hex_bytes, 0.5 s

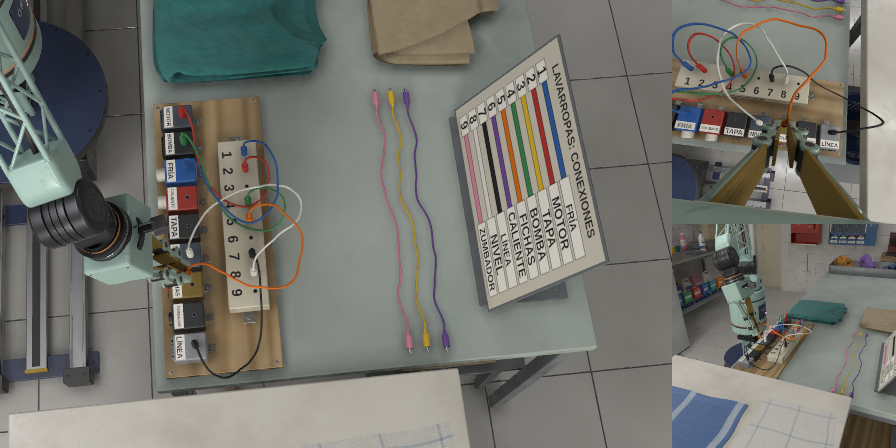R -220 1555 470, 34 94 4, 10 0 -99, 11. Base. Camera 1686, 4 94 34, 100 -4 0

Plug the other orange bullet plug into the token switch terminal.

76A8069AD800800800FF4800800800
